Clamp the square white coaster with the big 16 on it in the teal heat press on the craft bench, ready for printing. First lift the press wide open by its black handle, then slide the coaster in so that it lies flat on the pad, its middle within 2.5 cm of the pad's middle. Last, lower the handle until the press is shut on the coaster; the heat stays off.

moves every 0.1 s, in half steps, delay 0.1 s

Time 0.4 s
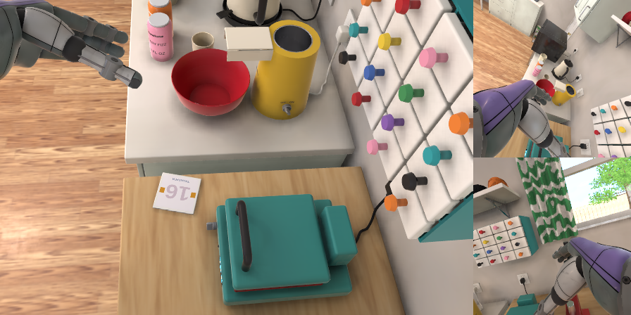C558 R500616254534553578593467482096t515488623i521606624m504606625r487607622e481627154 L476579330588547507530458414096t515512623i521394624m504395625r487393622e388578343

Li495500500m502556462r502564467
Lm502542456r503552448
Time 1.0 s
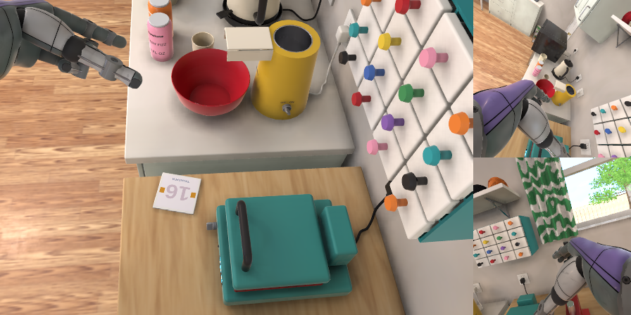C558 R500616254534553578593467482096t515488623i521606624m504606625r487607622e481627154 L476579330588547507530458414071t515512623i516395624m506457579r490460569e388578343

L502506499493502498500t500494501i499506501
L506516500480504497500t500489501i500511501
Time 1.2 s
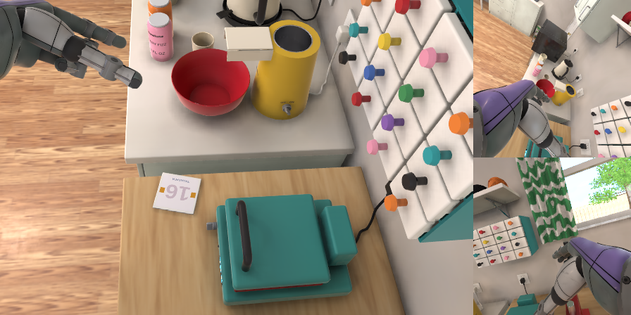C558 R500616254534553578593467482096t515488623i521606624m504606625r487607622e481627154 L476579330588547507530457415071t515512623i515396624m506456575r490460567e388578343

L511534501460506493500t500488501i500514501
L515552502438508489500t500487500i500513500
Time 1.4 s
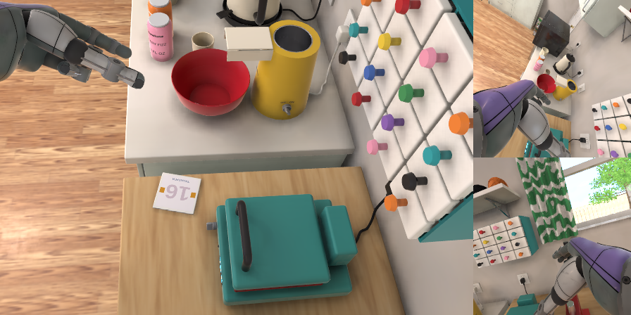C558 R500616254534553578593467482096t515488623i521606624m504606625r487607622e481627154 L477582329589546501527448419059t515504624i515404625m506456574r490459566e389580345

L519562501423508487500t500487500i500512500
L521566500416504489500t500494500i500505500
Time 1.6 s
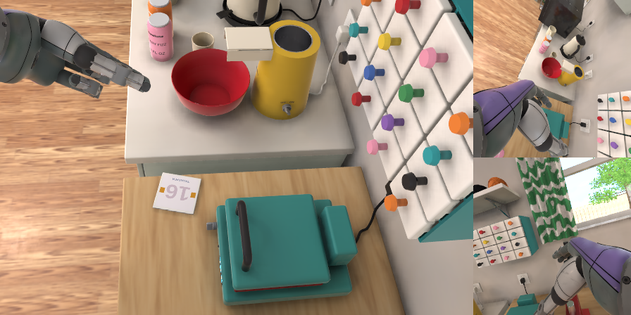C558 R500616254534553578593467482096t515488623i521606624m504606625r487607622e481627154 L479588329591540487522429434048t515497624i515412625m506456574r490459566e390588350

L520564498412498493500t500493500i500504500
L519560494413492496500t500495500i500505500r500500499
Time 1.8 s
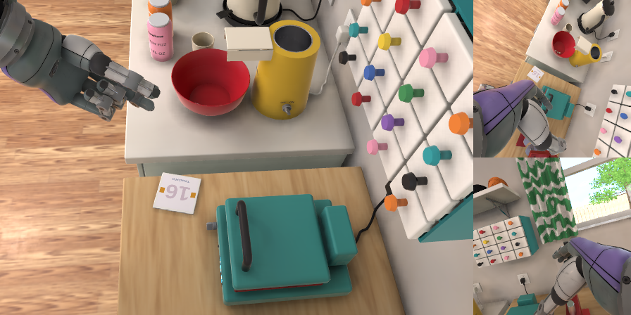C558 R500616254534553578593467482096t515488623i521606624m504606625r487607622e481627154 L481595328592530475518410460041t515492624i515416625m506456574r490459566e392600356

L519560494415488500500t500486499i501514499m500500497r500500497
L519560494415486502500t500499500i500502500m501500500r500501500
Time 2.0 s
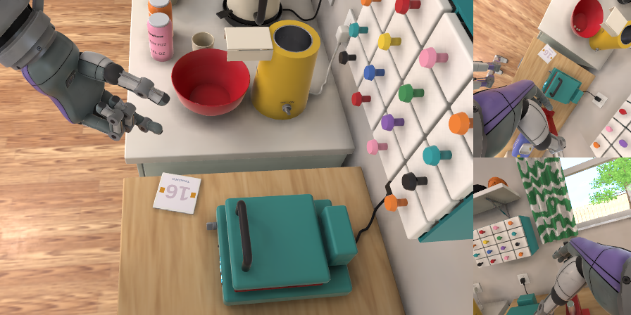C558 R500616254534553578593467482096t515488623i521606624m504606625r487607622e481627154 L483601327594519470518402492035t515488624i515419625m506456574r490459566e395613360

L519558492414482505500i500496500m500500501e541638498
L518556491413480509500r500500502e535632485
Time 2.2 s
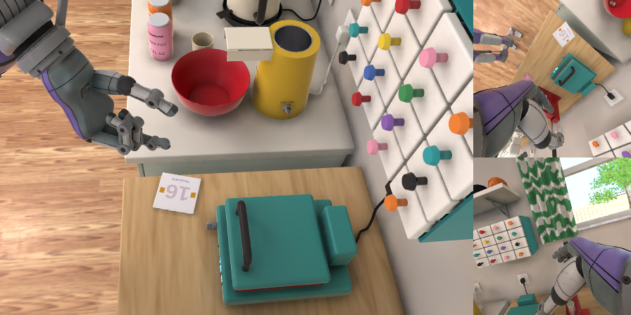C558 R500616254534553578593467482096t515488623i521606624m504606625r487607622e481627154 L486607327595510471518405525029t515484624i515424625m506456573r490460565e400628362

L516554491416478512500
L516552491417478514500i500499500
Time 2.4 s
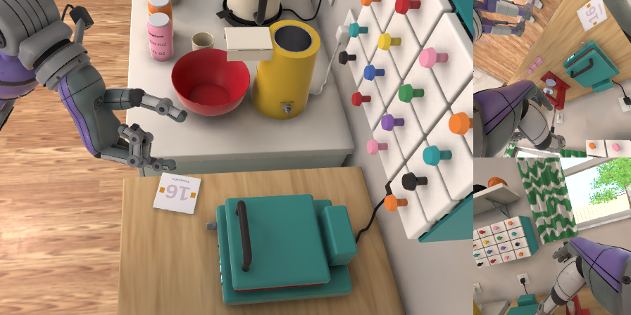C558 R500616254534553578593467482096t515488623i521606624m504606625r487607622e481627154 L488612326597505476518419555035t515488624i515418625m506456574r490460566e404643361

L516548491419476516500
L518550491418472518500
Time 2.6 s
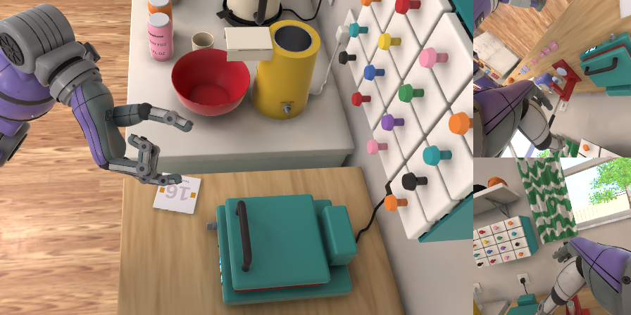C558 R500616254534553578593467482096t515488623i521606624m504606625r487607622e481627154 L489618325599504484515440579036t515488624i515418625m506456575r490460566e406655357

L518548491418470520500
L516548491421470521500
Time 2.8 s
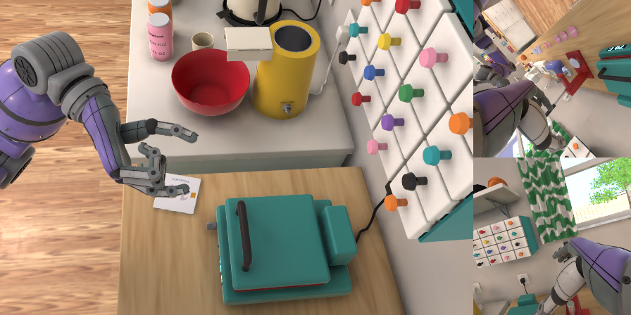C558 R500616254534553578593467482096t515488623i521606624m504606625r487607622e481627154 L492623325600507493509469595036t515488624i515418625m506456575r490460566e406666352

L516546491423470523500
L516544491423470523500
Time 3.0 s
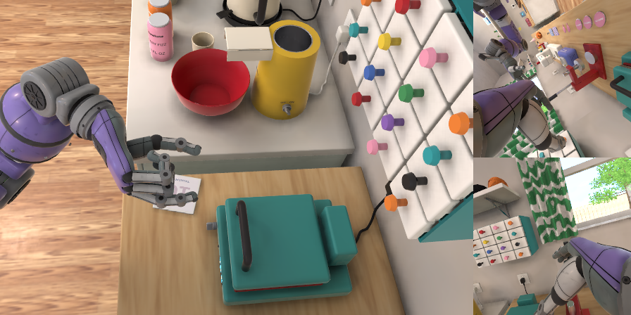C558 R500616254534553578593467482096t515488623i521606624m504606625r487607622e481627154 L493629324599514502499498600036t515488624i515418625m506456575r490460566e404675347

L518544491424468525500e481554449
L519544492424466526500e485546450
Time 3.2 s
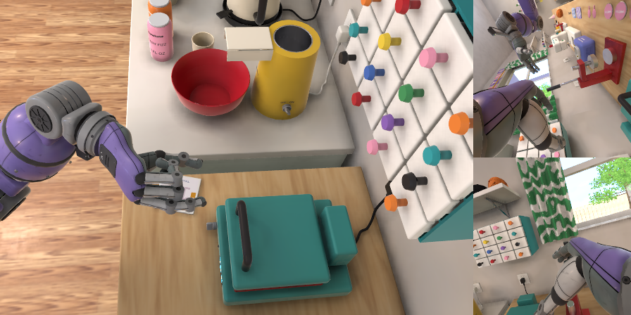C558 R500616254534553578593467482096t515488623i521606624m504606625r487607622e481627154 L495634324597524507486526596036t515488624i515418625m506456575r490460566e401681342

L519546492425462528500e490540453
L519544492427462530500e501538454
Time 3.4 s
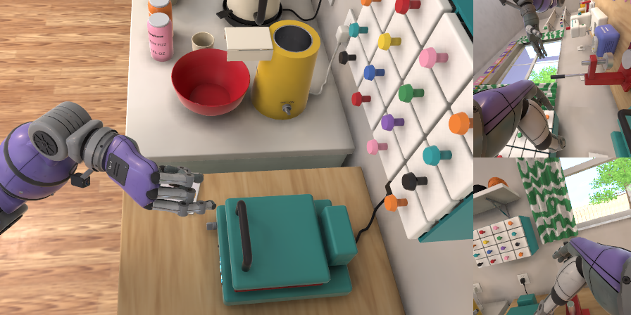C558 R500616254534553578593467482096t515488623i521606624m504606625r487607622e481627154 L497639323592536512470550582036t515488624i515418625m506456575r490460566e400686336

L521544494427460530500e523538450
L527544498430456531500e548540438
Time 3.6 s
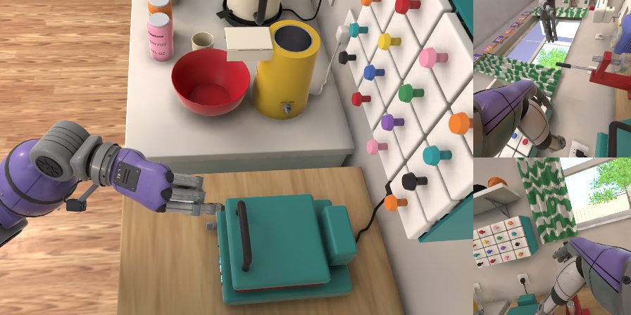C558 R500616254534553578593467482096t515488623i521606624m504606625r487607622e481627154 L499644322586549513454565560036t515488624i515418625m506456575r490460566e400690331

L527546498432454532500e585546406
L522542496441454532500e611540380
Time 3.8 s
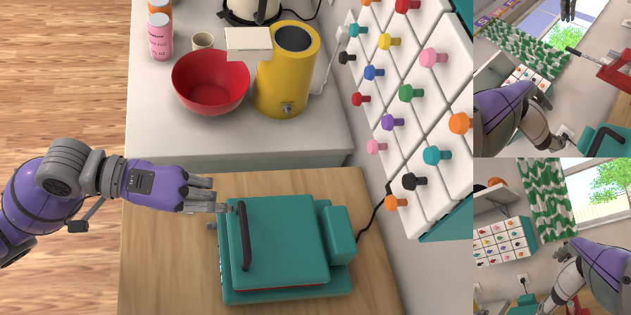C558 R500616254534553578593467482096t515488623i521606624m504606625r487607622e481627154 L502650322577562512438571533036t515488624i515418625m506456575r490460566e405695325

L515536494450460529500e594520401
L508524493469474522500e558504443
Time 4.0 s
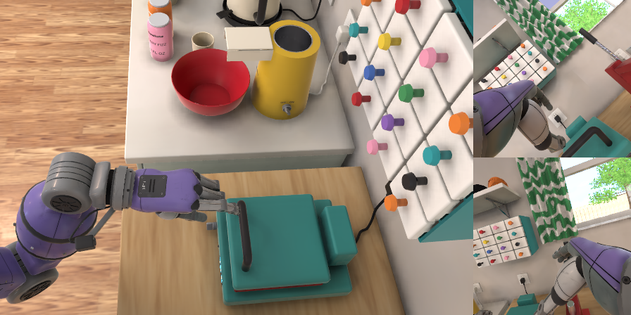C558 R500616254534553578593467482096t515488623i521606624m504606625r487607622e481627154 L504655321568573509427568506036t515488624i515418625m506456575r490460566e416700312

L503514497483486513500e535500469
hold
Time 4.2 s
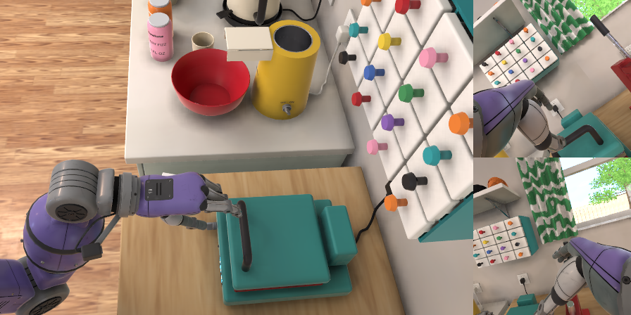C558 R500616254534553578593467482096t515488623i521606624m504606625r487607622e481627154 L504657321562578507422563494036t515488624i515418625m506456575r490460566e423700305

hold
hold
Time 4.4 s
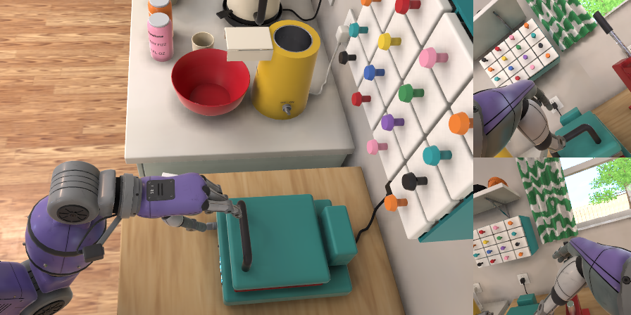C558 R500616254534553578593467482096t515488623i521606624m504606625r487607622e481627154 L504658321561579506422562492036t515488624i515418625m506456575r490460566e425700303

L500502500t500499500i500501500
L507512502501504502500t500494500i500506500
L518526505499510502500t500488500i500512500
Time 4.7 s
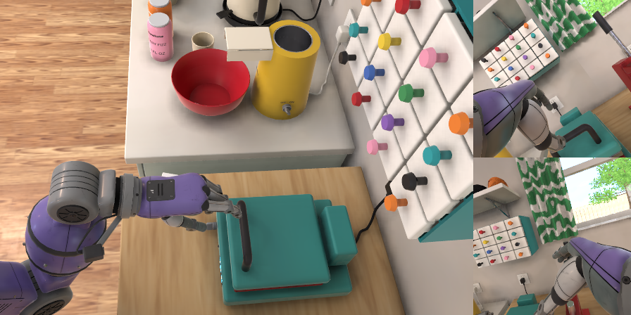C558 R500616254534553578593467482096t515488623i521606624m504606625r487607622e481627154 L504658321561579506422562492036t515488624i515418625m506456575r490460566e425700303

L531542507497518503500t500488500i500512500
L540554509495522506500t500490500i500510500
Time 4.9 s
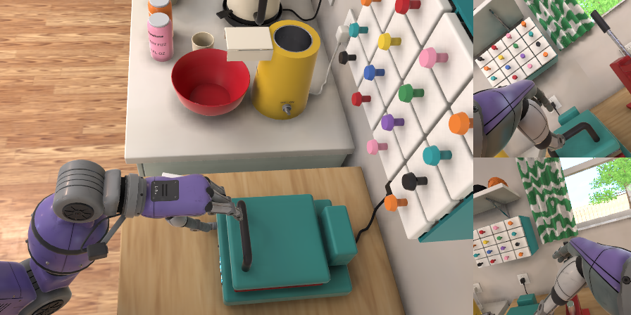C558 R500616254534553578593467482096t515488623i521606624m504606625r487607622e481627154 L506660321561579504421561495028t515483624i515423625m506456575r490460566e424700304

L540552507497518505500t500497499i500504499m500500499r500500499
L532542503499512502500t501485496i502515496m500500497r500500497
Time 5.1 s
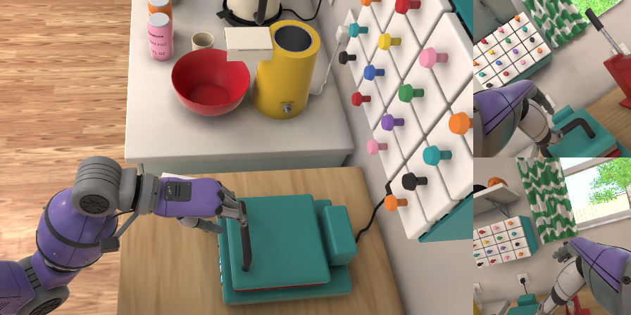C558 R500616254534553578593467482096t515488623i521606624m504606625r487607622e481627154 L510666322559581498419559500018t515476624i515430625m506456574r490460566e423700305

L525534499t500498500i500502500m501500500r500501500
L522532498t500493499i500506499m501500500r499500500
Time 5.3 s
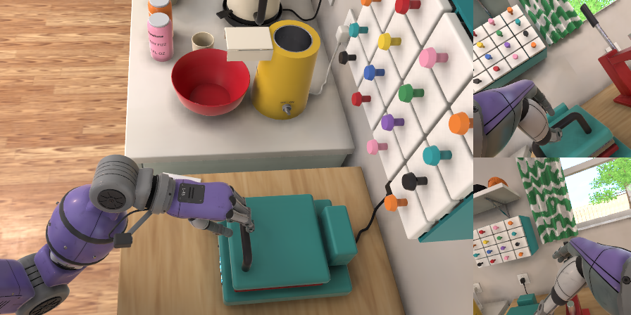C558 R500616254534553578593467482096t515488623i521606624m504606625r487607622e481627154 L514671322558581494419558504012t515473623i516435624m506456573r490460565e423700305

L520530498t501484495i502515495m500500498r500500498
L518524497t500500501i500499500m499500501r500500501
